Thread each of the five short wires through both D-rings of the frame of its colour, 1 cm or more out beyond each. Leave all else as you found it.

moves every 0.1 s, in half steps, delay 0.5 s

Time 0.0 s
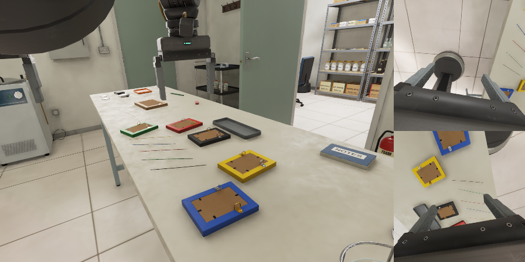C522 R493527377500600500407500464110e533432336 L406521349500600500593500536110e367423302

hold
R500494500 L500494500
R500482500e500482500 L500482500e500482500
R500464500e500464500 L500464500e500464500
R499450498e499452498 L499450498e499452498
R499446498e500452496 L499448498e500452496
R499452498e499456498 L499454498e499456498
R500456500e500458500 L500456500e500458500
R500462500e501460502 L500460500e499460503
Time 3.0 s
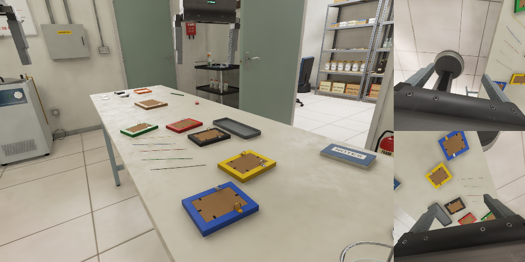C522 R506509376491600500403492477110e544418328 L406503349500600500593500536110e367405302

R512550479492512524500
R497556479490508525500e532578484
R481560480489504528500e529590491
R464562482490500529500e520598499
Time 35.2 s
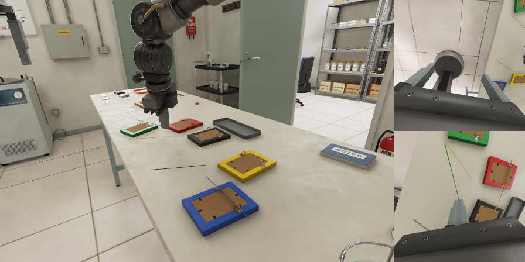C522 R471556407498593536544469584000e524465360 L406503349500600500593500536110e367405302

R500500500
hold
hold
hold
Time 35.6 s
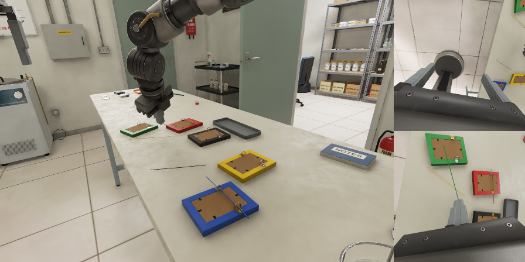C522 R467555415497586551560460569000e522469362 L406503349500600500593500536110e367405302

hold
R504508505496504495500
R509518509490506489500
R509528514484510485500
R513532518482514482500
R514536520481514480500
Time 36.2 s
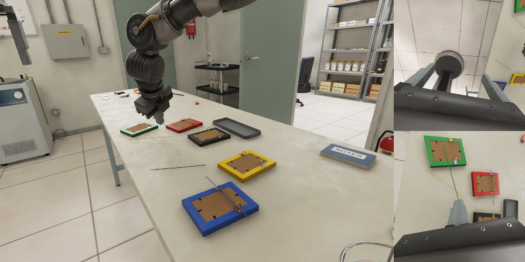C522 R466556416498585553561459568000e521469362 L406503349500600500593500536110e367405302

R514536520483514479500
R510532520488510484500
R505526520492508488500
R497518517
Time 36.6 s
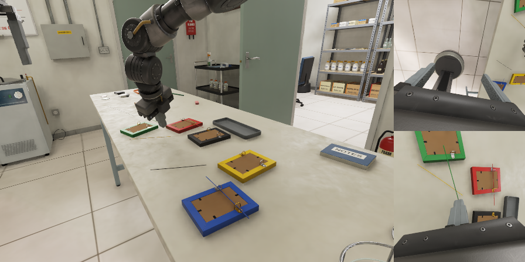C522 R468560418507589546561460568000e515470364 L406503349500600500593500536110e367405302

R487506515
R485500514500500500500
R484498512
R479498517
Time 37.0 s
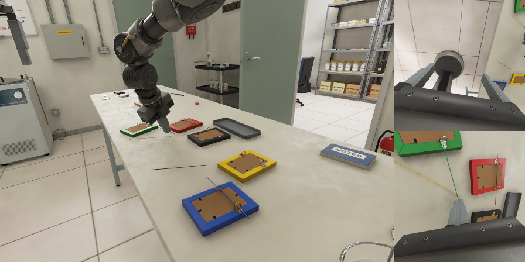C522 R471567423522591534562460567000e500473369 L406503349500600500593500536110e367405302

R475498521
R472500525
R470500526
R470500526
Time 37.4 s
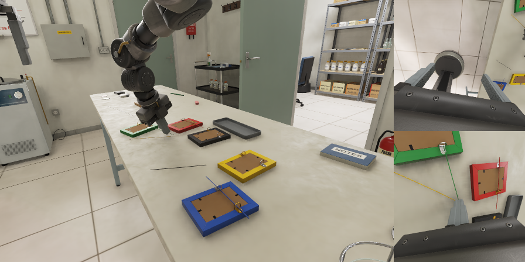C522 R469569426524591533562460567000e494475370 L406503349500600500593500536110e367405302

R470498526
R476498523
R478498519
R480500519
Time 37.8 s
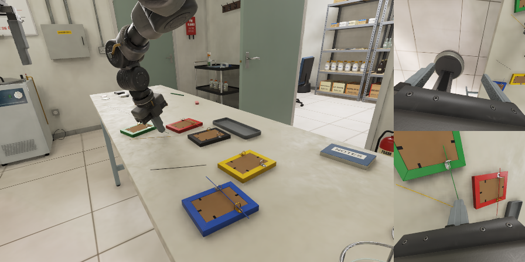C522 R464569431524591533562460567000e486476371 L406503349500600500593500536110e367405302

R479500517
R479502517
R481502516
R487500511
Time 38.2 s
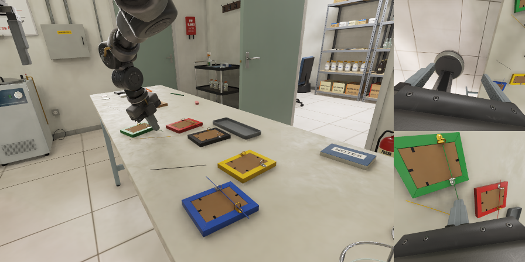C522 R458569436524591533562460567000e476478370 L406503349500600500593500536110e367405302

hold
hold
hold
hold
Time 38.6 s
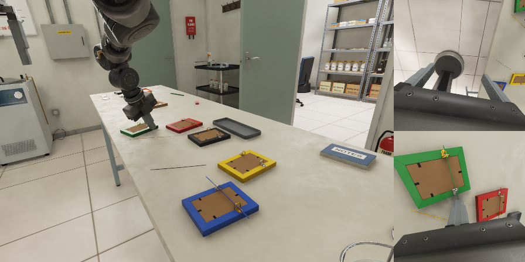C522 R454569439524591533562460567000e467481369 L406503349500600500593500536110e367405302

hold
R499500498500500500513
hold
hold
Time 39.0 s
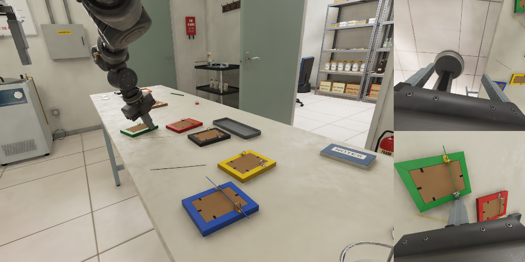C522 R453569440524591533562460567000e463482368 L406503349500600500593500536110e367405302

hold
hold
hold
R500478496
R503454488498498501503
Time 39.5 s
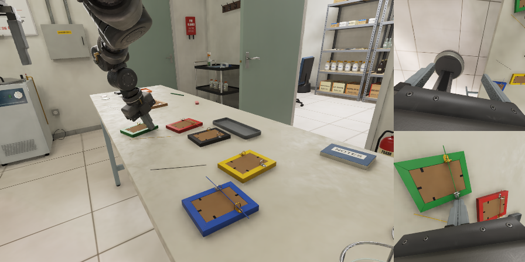C522 R453569440524591533562460567006e463482368 L406503349500600500593500536110e367405302

R512432474489486501500
R520430459480470501508
R524448457470456503500
R523478460464448504505
R520500468465442506500
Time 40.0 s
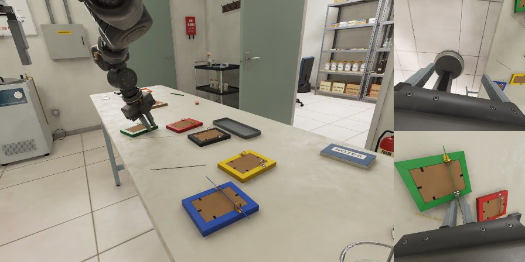C522 R452568440524591533562460567013e464481369 L406503349500600500593500536110e367405302

R519510471467442509503
R517516476472448511500
R515520480477456511500
R511522486485470510500
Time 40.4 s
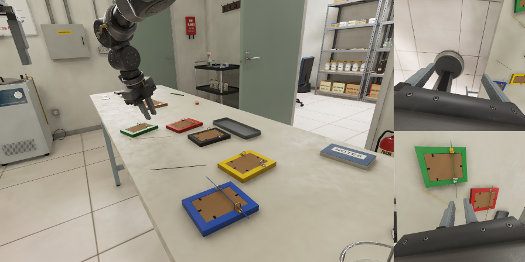C522 R456555433518595526548469582021e479468371 L406503349500600500593500536110e367405302

R505518491492482506500
R502512495496492502500
hold
hold
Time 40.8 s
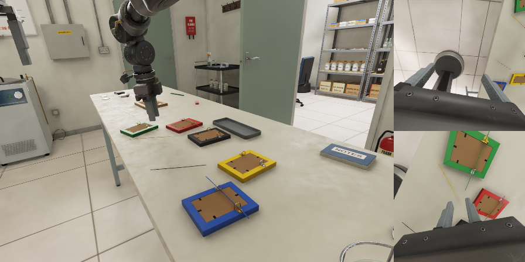C522 R460556427505600507512492599029e484466371 L406503349500600500593500536110e367405302

hold
hold
hold
hold
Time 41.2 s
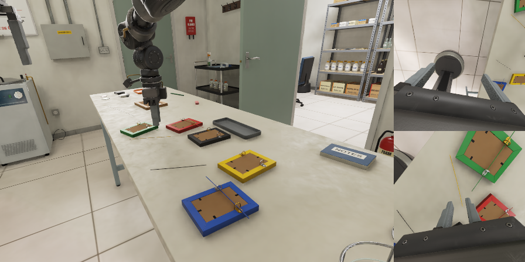C522 R461560425500600500496500600029e484469371 L406503349500600500593500536110e367405302

R504522503500502500497
R506544504500506500496
R506556504
R504552503
R503540501
R500524500
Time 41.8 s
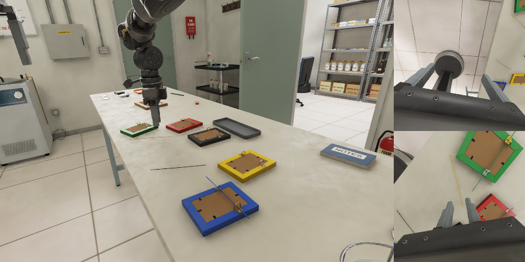C522 R462560425500600500496500600029e484469371 L406503349500600500593500536110e367405302

R500510500500500500497
R500502500
R500502500500500500497
hold
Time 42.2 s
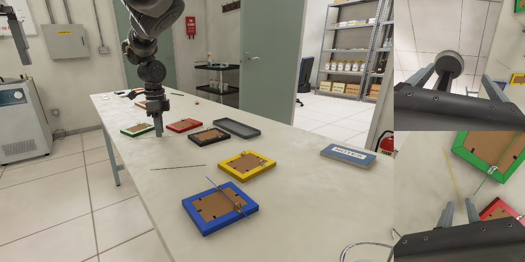C522 R463571425500600500499500600025e480477371 L406503349500600500593500536110e367405302

R500502500500500500497
hold
R500502500500500500497
hold
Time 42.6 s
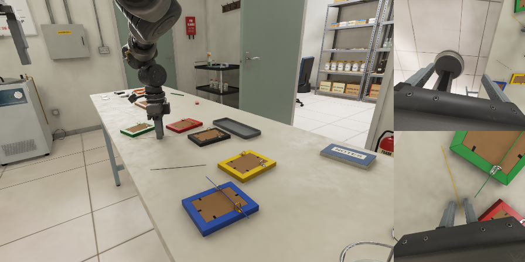C522 R463573426500600500499500600019e478479370 L406503349500600500593500536110e367405302

R500502500500500500497
hold
R500502500500500500497
hold
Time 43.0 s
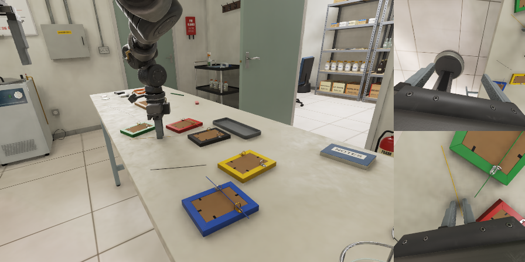C522 R463573426500600500499500600013e478479370 L406503349500600500593500536110e367405302

R500502500500500500497
hold
hold
R511484490
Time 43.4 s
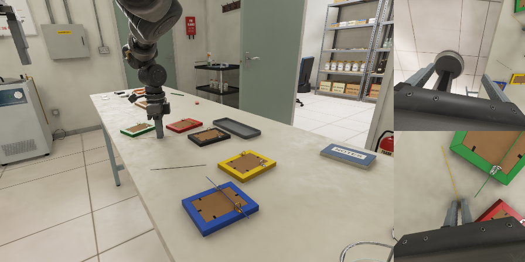C522 R463573426500600500499500600004e478479370 L406503349500600500593500536110e367405302

R524466477
R546454458501504502500
R563456438504510503500e642448482
R576462428504514505500
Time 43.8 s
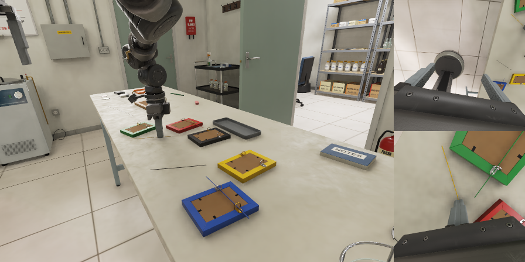C522 R463573426500600500499500600000e478479370 L406503349500600500593500536110e367405302

R577470425504518505500
R579478424504520505500
R577482425505522506500
R579486424503524507500
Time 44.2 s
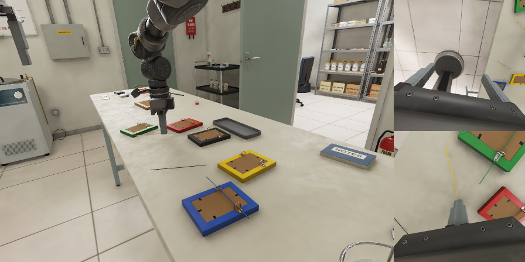C522 R469567419500600501501499600000e492473370 L406503349500600500593500536110e367405302

R579486424503524507500
R579486424506524508500
R579488424506524508500
R577490425504526509500
